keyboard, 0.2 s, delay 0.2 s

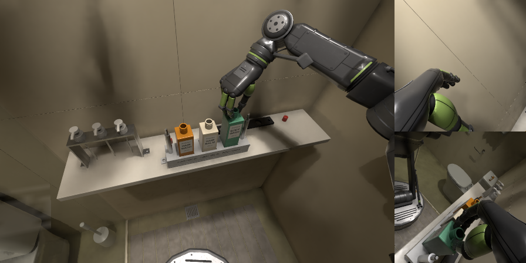R 110 350 386, 0 100 0, -86 0 -51, 16, tips 15 30 124, 24 61 125, 7 61 125, -11 43 56, -22 42 51. L -109 -119 324, 5 97 24, -20 25 -95, 96, tips 15 12 123, 21 -106 124, 4 -106 125, -13 -107 122, -28 -104 102. Base. Head 2 49. Camera 534, 0 75 66, 100 0 0

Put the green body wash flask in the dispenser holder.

R> f14 s1 x14
